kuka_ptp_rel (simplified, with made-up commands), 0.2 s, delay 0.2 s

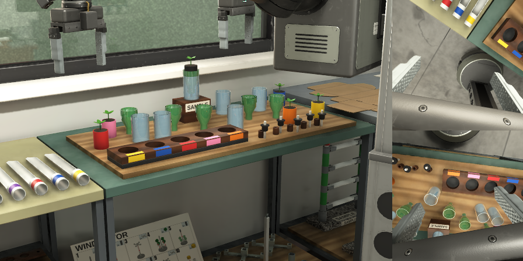R joints 136 4 -123 127 -41 22 -151, 383 -68 310, 0 0 -100, 0 100 0, 110. L joints 131 46 -133 108 -71 22 145, 491 387 307, 0 0 -100, 0 -100 0, 110. Torso joints 768. Base. Camera -449 1217 518, 58 -76 -29, -80 -60 -1

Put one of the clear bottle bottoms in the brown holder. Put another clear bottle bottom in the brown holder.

R: PTP_REL {A1 -0.21, A2 0.21, A3 -0.31, A4 -0.33, A5 -0.02, A6 0.11, A7 -0.57}
L: PTP_REL {A1 -0.36, A2 -0.46, A3 0.01, A4 -0.59, A5 0.11, A6 0.15, A7 -0.12}
SET_base({forward 1.6, left 0.0, turn_left -0.53})
